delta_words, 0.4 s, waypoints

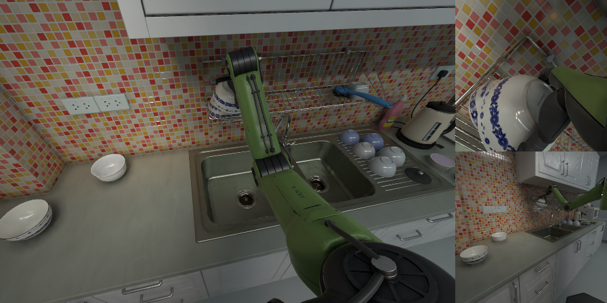R 22 315 653, 11 94 32, -20 -30 93, 96, tips 16 -20 118, 21 122 113, 4 122 116, -13 116 116. Base. Head -29 43. Camera 702, 0 68 73, 100 0 0

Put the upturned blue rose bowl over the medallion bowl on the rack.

R left 9 down 4 away 32 tipnear 4 ccw 2 tipright 2t500525507i498487505m501486504r501499501 B500500500
